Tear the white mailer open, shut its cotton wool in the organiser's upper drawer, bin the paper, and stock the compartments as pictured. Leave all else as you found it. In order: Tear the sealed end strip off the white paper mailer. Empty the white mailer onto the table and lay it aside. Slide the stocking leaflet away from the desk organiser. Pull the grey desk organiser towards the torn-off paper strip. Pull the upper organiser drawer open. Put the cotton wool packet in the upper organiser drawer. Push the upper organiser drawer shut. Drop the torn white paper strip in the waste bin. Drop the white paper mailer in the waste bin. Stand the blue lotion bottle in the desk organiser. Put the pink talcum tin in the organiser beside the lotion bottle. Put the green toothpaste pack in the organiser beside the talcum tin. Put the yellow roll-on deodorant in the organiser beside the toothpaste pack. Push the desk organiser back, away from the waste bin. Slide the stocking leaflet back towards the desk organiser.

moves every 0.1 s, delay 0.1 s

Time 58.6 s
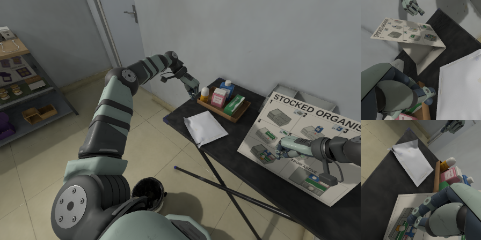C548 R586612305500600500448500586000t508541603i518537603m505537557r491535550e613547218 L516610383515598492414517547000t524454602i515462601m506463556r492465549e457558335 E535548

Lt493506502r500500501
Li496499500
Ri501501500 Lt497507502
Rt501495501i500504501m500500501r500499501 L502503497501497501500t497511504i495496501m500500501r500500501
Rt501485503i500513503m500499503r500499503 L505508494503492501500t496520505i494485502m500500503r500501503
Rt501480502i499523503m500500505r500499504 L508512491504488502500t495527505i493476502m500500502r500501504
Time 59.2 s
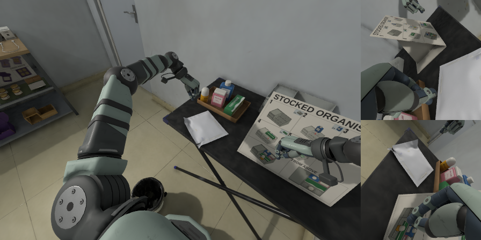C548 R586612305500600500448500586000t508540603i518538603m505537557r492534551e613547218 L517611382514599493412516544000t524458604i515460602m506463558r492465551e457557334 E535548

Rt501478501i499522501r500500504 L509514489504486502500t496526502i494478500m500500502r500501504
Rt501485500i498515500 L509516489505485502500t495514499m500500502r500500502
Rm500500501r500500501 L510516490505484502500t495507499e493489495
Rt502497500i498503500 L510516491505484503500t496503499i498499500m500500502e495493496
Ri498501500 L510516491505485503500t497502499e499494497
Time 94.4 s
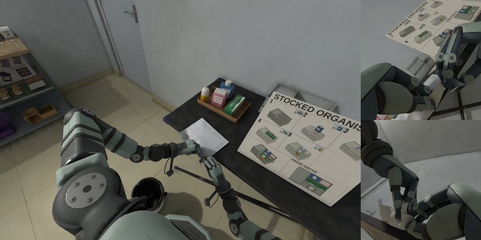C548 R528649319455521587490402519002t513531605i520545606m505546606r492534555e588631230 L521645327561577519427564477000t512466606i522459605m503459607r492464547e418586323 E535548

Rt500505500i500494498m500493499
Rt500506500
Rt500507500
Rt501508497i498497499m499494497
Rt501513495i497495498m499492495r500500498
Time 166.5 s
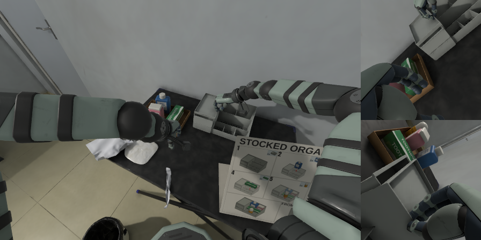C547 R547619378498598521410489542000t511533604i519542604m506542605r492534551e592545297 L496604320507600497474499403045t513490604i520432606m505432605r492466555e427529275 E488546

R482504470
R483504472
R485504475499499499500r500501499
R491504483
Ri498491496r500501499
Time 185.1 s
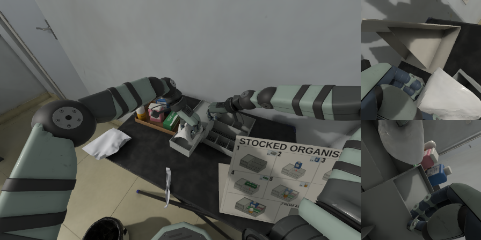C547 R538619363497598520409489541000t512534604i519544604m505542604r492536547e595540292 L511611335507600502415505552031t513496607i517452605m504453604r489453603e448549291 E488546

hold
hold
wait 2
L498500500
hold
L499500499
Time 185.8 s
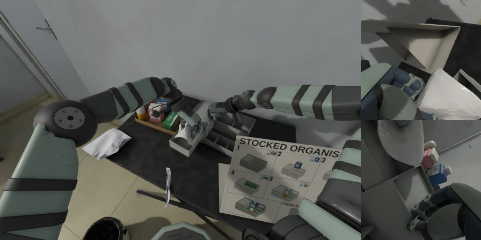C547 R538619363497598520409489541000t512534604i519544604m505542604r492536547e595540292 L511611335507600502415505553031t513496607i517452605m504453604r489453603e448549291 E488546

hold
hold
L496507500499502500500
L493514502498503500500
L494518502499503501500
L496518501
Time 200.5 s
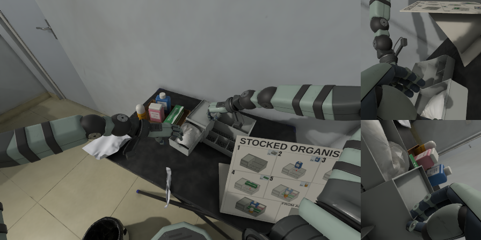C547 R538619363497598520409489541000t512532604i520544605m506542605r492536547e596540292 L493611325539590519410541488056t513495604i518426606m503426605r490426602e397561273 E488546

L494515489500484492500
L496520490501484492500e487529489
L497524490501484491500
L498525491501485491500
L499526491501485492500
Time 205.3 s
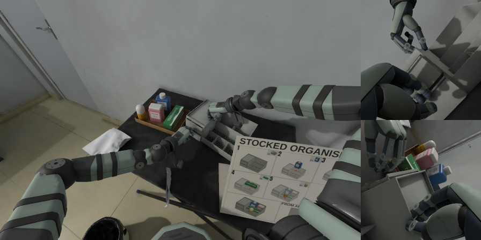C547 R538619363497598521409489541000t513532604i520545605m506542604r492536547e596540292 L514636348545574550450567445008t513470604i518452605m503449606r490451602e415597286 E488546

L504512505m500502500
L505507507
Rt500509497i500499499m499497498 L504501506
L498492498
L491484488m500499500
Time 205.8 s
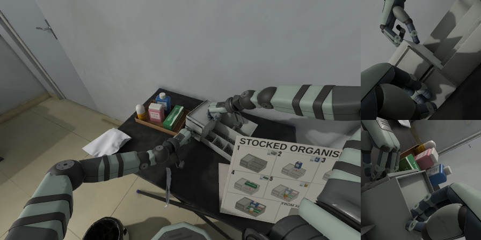C547 R538619363497598520409489541000t513532604i520546605m505542604r492536547e595540292 L515640351545574549450567445006t513470604i518452605m503452605r490451602e419600286 E488546

L487480483
L486479482
L488480483
L491484486
L494491492e491498495
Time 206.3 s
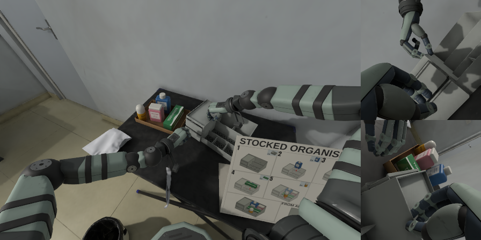C547 R538619363497598520409489541000t513532604i520546605m505542604r492536547e596540292 L509630342545574550450567445007t513470605i518452605m503451605r490451602e410593284 E488546

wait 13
Rt499509497
hold
hold
hold
hold
hold
hold
hold
L510501503500495500500
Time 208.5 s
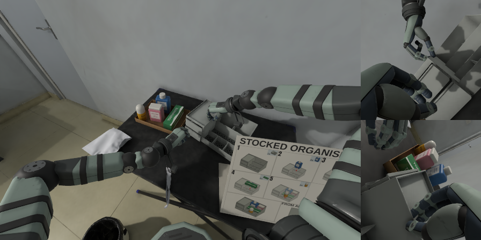C547 R538619363497598520409489541000t513532604i520546605m505542604r492536547e596540292 L508628341545574550450567445007t513470605i518452605m503451605r490451602e407593282 E488546

L520503507500490500500
L525503508500489500500
L523503508500490500500
L516501507500493500500
L509500505
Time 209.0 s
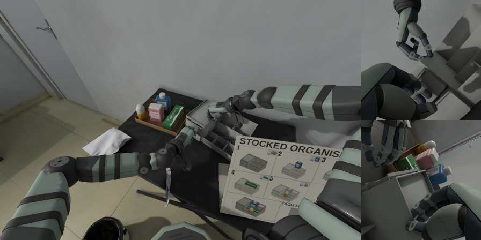C547 R538619363497598520409489541000t513532604i520546605m505542604r492536547e595540292 L518629345537575555459567438007t513470605i518452605m503451605r490451602e419596288 E488546

L505500505501499500500e508506501
L505500505e507505501
L505499506
L504500504
L497505497
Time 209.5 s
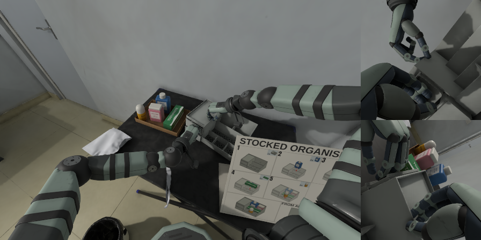C547 R538619363498598520409489541000t513532604i520546604m505542604r492536547e595540292 L522630348535574557461567437006t513470605i518452605m503453605r490451602e424598289 E488546

L490511489
L489515488
L493518492
L498517498
L502514502
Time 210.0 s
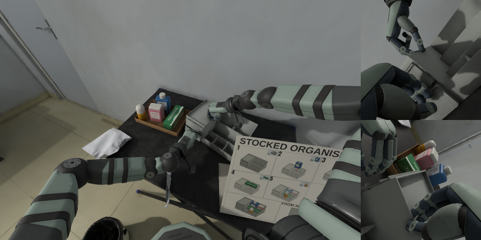C547 R538619363498598520409489541000t513532604i520546604m505542604r492536547e596540292 L519636345535574557461567437007t513470605i518452605m503451605r490451602e423600288 E488546

L504509504e507508499
L505503505
L505500506
L504499504
L498494497
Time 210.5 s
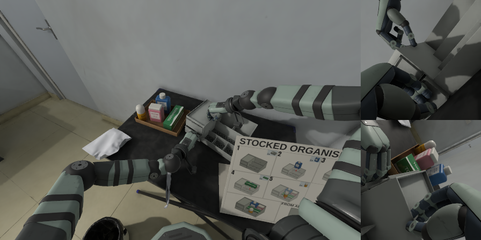C547 R538619363498598520409489541000t513532604i520546604m505542604r492536547e595540292 L521640348535574557461567437006t513470605i518452605m503453605r490451602e426603288 E488546

L491488489
L486485484
L484485484
L486487485
L489489488e486497495
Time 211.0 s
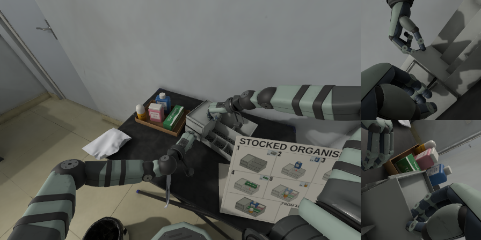C547 R538619363497598520409489541000t513532604i520546604m505542604r492536547e595540292 L516635342536574557461567437007t513470605i518452605m503451605r490451602e420600287 E488546

L494494493
hold
hold
hold
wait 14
L505507507
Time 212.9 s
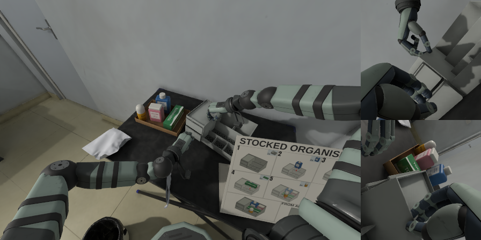C547 R538619363497598520409489541000t513532604i520546604m505542604r492536547e595540292 L513632339535574557460567437007t513470605i518452605m503451605r490451602e416599286 E488546

L511514514
L514517516
L513515515
L510509512
L508503509
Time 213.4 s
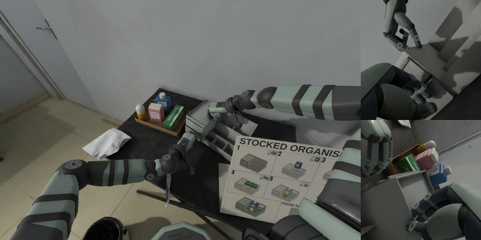C547 R538619363497598520409489541000t513532604i520546604m505542604r492536547e595540292 L519638346535574557460567437007t513470605i518452605m503451605r490451602e423602288 E488546

L507500508
L506499506
L499494499
L492487491m500497501e487496497
L491482491
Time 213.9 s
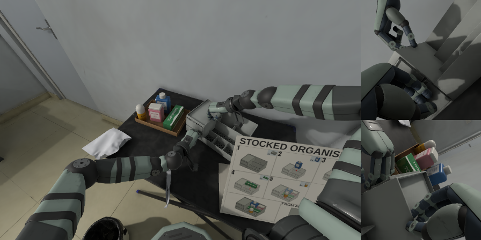C547 R538619363497598521409489541000t513532604i520546604m505542604r492536547e595540292 L522639349536574557461567437006t513470605i518452605m503452605r490451602e427602289 E488546

L495481495
L501483500
L504486504
L505492506m500501500
L505496507
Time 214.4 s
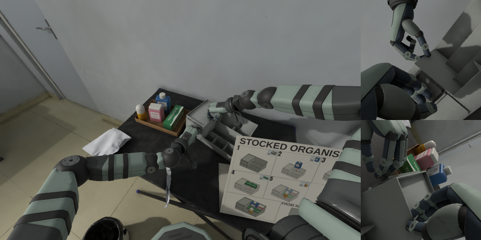C547 R538619363497598520409489541000t513532604i520546604m505542604r492536547e595540292 L520630348535574557460567437007t513470605i518452605m503451605r490451602e423598289 E488546

L506498507
L505499505
L498497497m500497501
L490494488m500495501e486500495
L484493482
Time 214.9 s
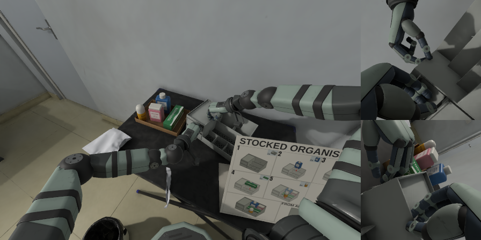C547 R538619363497598520409489541000t513532604i520546604m505541604r492536547e595540292 L522628350536574557461567437006t513470605i518452605m503453605r490451602e425597290 E488546

L482493480m500499500
L484493483m500501500
L487495486
L493497492
hold
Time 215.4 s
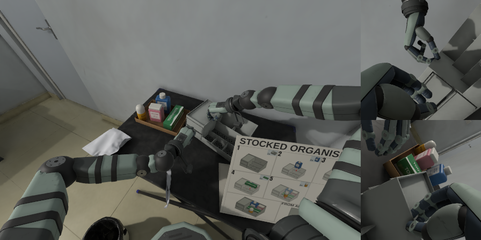C547 R538619363497598520409489541000t513532604i520546604m505542604r492536547e595540292 L514625341535574557460567437007t513470604i518452605m503451605r490451602e416595287 E488546

hold
hold
L499499499
hold
hold
hold
Rt498509497m500498499
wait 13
R501502498t499507498i500499500 L495500492500505501500t500502500i500498500m500498500r500498500
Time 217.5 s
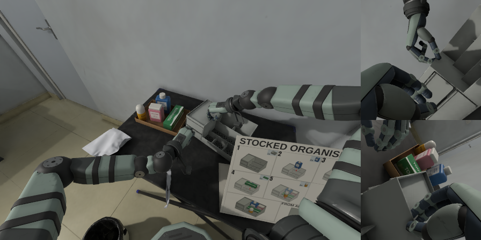C547 R538619363497598520409489541000t512532604i520546604m505542604r492536547e595540292 L514625340535574557460567437006t513470604i518452605m503451605r490451602e415595286 E488546

R501500498t500502500m500499500 L491501485500511503500t500505500i500494500m500494500r500495500
R500499499t500499500i500500499m500500499 L487501480500515504500t500508500i500491500m500491500r500492500e475489488
R499496499i500501500m500501500 L486501477500517504500t500510500i500489500m500490500r500491500e474488486
R499485498t499499500 L486501476501518504500t500511500i500489500m500489500r500490500e476486486
R500474498t499499500i500501500m500501500 L487501475501518505500t500512500i500489500m500489500r500489500e478486486
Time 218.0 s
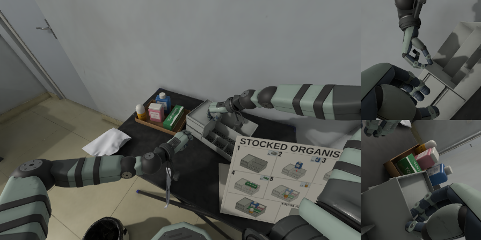C547 R538619362498598520409490541002t513530605i520547604m505543604r492536547e595540291 L509625332542576549445565447023t513478605i518443605m503443605r490443602e405590281 E488546

R500468498t500497500i500504500m500505500r500499501 L486501474500518505500t500512500i500489500m500489500r500488500
R499467499t500493500i500508501m500511501r500499504 L485503473500517505500t500509500i500491500m500492500r500491500
R499467499t500490500i500511501m500514501r500498505 L484504470501517505500i500495500
R500469499t500489500i500512501m500514501r500498505 L483506466501518505500
R500471499t500488500i500512500m500512500r500499505 L482508462500518505500
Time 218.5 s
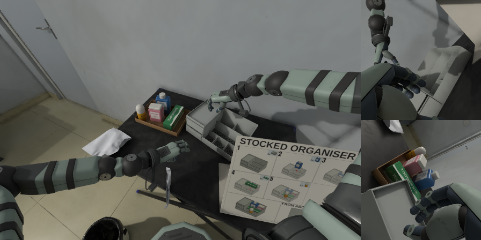C547 R538603362498598520409490541017t512524605i520555605m506553605r492535550e595533286 L502627317549580535425559470052t513493605i518428606m503428605r490428602e394583273 E488546

R499474499t500492500i500507500m500508500 L482509459500518505500
R499485498 L482510457501518505500
R500495499 L481511455501518505500e485496479
L481511455500518505500e487498480
L482511456500517505500
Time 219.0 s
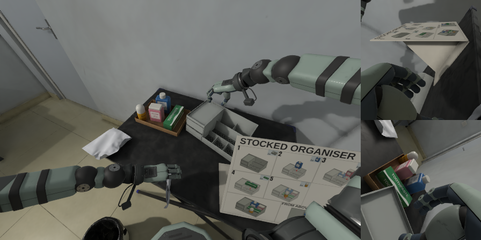C547 R538593362498598520409490541040t512513605i520566606m506565605r492534555e594530283 L492632295551584520415552499053t513493605i518428606m503428605r490427602e385578262 E488546

L485509463501514504500
L489506473501510503500
L494503486500506502500
L498501495
hold
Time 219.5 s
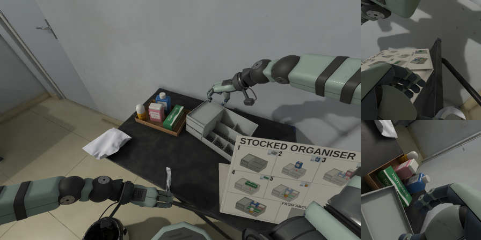C547 R538593363498598520409490541040t512513605i520566606m506565605r492534555e594530283 L485636278549587510414546519053t513493605i518428606m503428605r490427602e381577255 E488546

R500499499
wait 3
R501499499
hold
hold
R500500499
hold
L502504500t500496500i500503500m500504500r500504500
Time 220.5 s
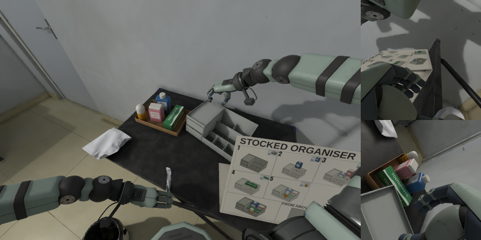C547 R538593363498598520409490541040t512513605i520566606m506565605r492534555e594530283 L485636278548587509413546519053t513493605i518428606m503428605r490427602e381576255 E488546

L504511500t500493500i500506500m500507500r500507500
L506516500t500490500i500509500m500510500r500510500
L507518501t500496500i500505500m500505500r500505500
R500499499 L506518501t500496500i500505500m500505500r500505500
L506516500t500499500i500501500m500501500
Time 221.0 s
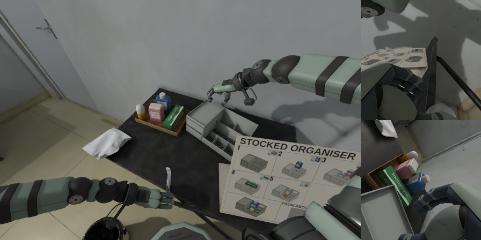C547 R538593363498598520409490541040t512513605i520566606m506565605r492534555e594530283 L487643278548587509413546519037t513485605i518435606m503437605r490436602e384580259 E488546

L504512500t500496499i500503499m500502499
L502506499t500499500i500502500m500501500
Li500501500
Lt500496500i500503500m500501500
Lt500499500i500501500
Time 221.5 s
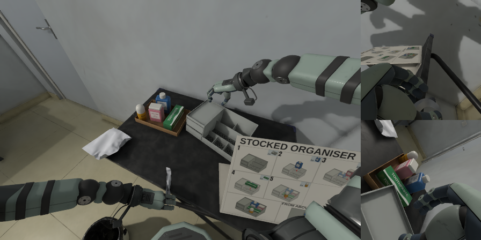C547 R538593363498598520409490541040t512513605i520566606m506565605r492534555e594530283 L489648278549587509413546519032t513483605i518439605m503439605r490439602e386583262 E488546

L500499500t500496500i500504500m500504500r500503500
L500499501t500496500i500505500m500504500r500504500
L500500501t500495500i500505500m500504500r500504500
Lt500496500i500505500m500505500r500504500
Lt500496500i500505500r500504500
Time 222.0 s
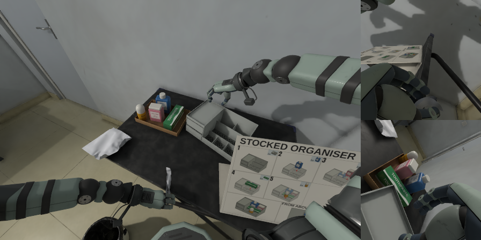C547 R538593363498598520409490541040t512513605i520566606m506565605r492534555e594530283 L489648279549587509413546519020t513477604i518445605m503444605r490443602e386583262 E488546

Lt500496500i500505500m500505500r500504500
Lt500496500i500505500m500505500r500504500
Lt500496500i500505500m500505500r500504500
Lt500496500i500505500m500505500r500504500
Lt500495500i500506500m500505500r500504500
